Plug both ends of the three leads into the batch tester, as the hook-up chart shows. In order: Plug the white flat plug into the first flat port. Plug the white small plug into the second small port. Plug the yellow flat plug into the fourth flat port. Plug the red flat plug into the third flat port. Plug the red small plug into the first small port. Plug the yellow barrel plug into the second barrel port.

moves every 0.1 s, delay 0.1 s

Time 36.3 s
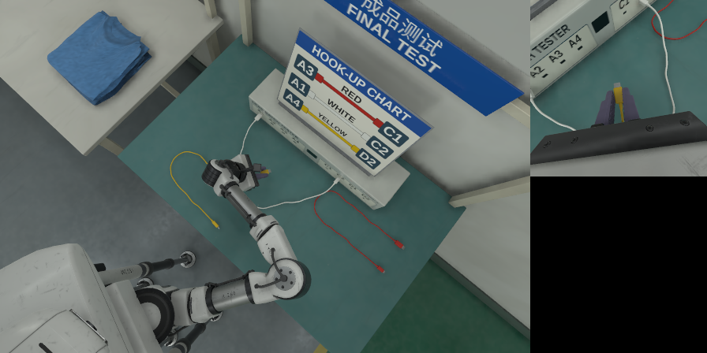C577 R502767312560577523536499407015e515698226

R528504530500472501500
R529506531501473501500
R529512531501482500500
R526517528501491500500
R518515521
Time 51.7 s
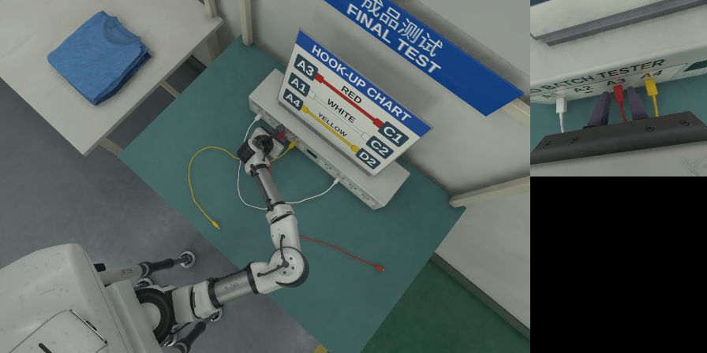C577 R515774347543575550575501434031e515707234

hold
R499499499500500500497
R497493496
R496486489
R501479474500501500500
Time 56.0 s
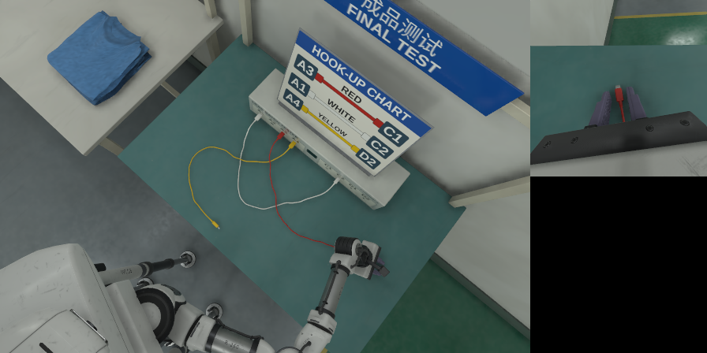C577 R599783228564572471458500409028e514714173

R500501500500500500472
hold
hold
hold
hold
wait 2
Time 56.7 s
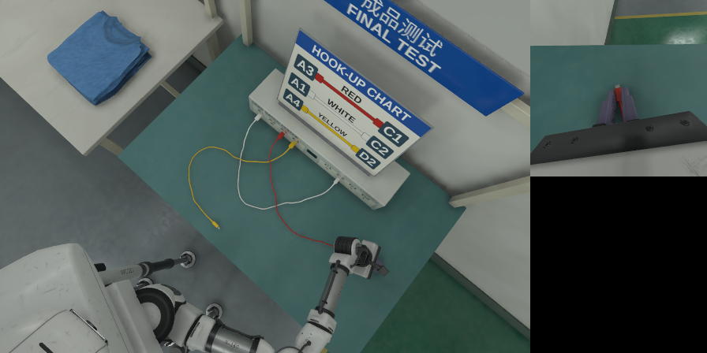C577 R599783228564571471459500409011e514714174

hold
R498493502
R496484507
R490470517500495500500
R482464528500489500500e495475498
R474468538500481500500e494475497
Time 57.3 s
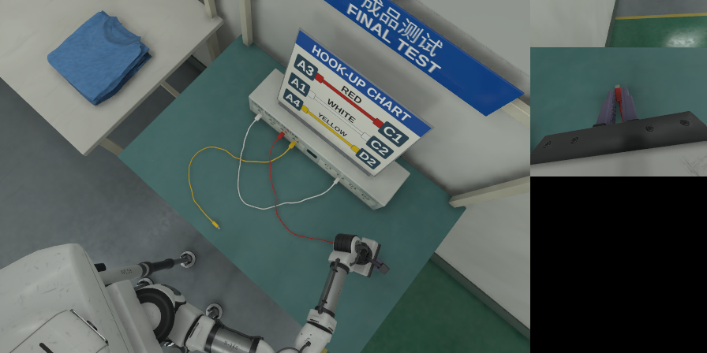C577 R597776231564571473461500408011e513710173

R467480546500476501500e494482495
R464492549500473501500e495491494
R463498550500471501500e497496495
R463501549500471500500e498499496
R463501549501471500500e499500498
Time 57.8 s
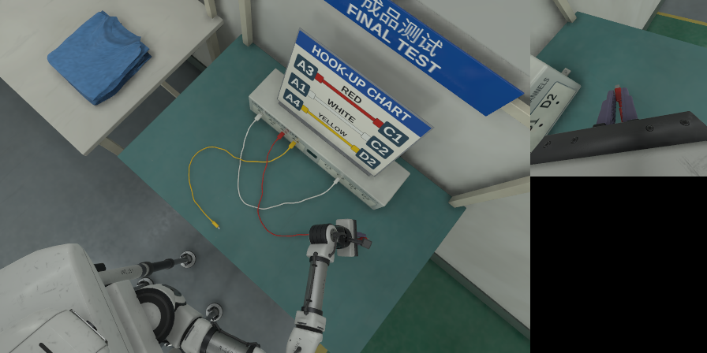C577 R580767255570572502503499400011e511702171

R462502549501470501500
R461501549500470501500
R459501549500471501500
R459502551501473501500e506500514
R460504552501476501500
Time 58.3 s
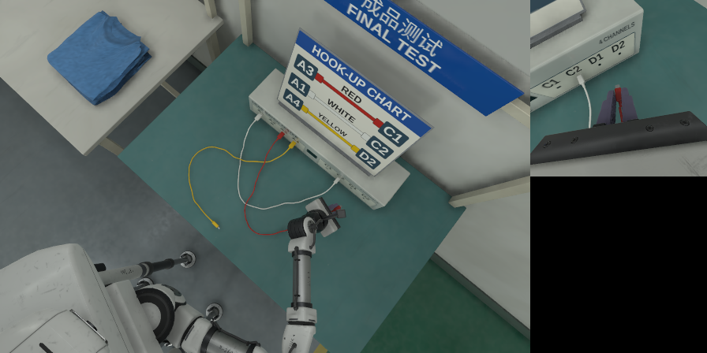C577 R557767283557572540558500418011e512702175

R466506552500481500500
R485512546500489500500
R505515538
R513512526
R511506515
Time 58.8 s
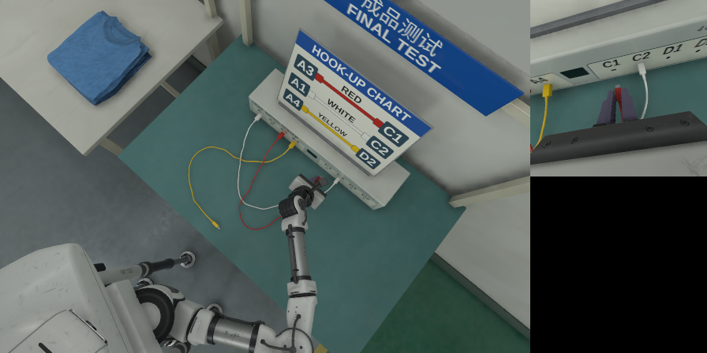C577 R548771306546572552575500434011e517706188

R507502506
hold
hold
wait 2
R501500501
R503500502501499500500
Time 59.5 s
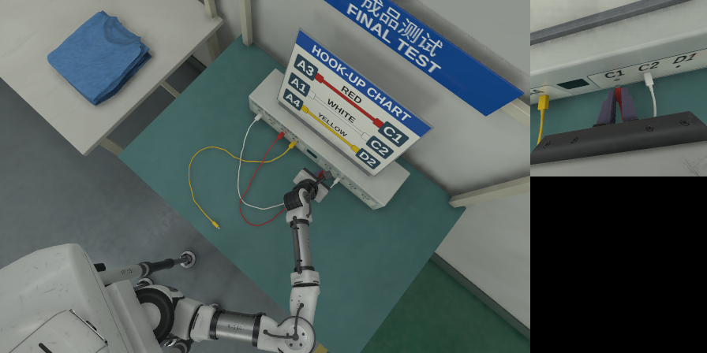C577 R551773310546572552575500433011e518708192

R504500503
R504500503
R502500503
R502500503500500499500
R503500503
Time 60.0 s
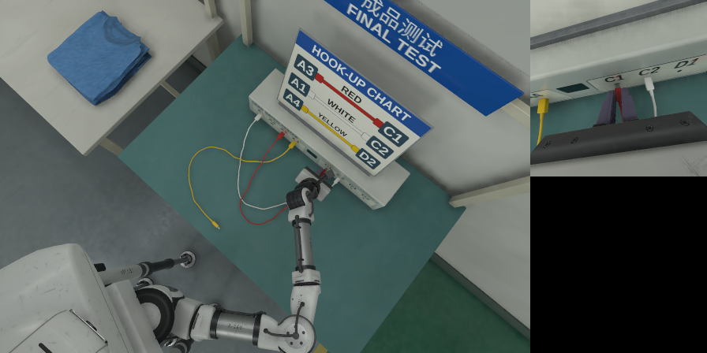C577 R553773311546571553575501434011e518709193

R503500504
R503499504
R504499505
R505499505
R505500506
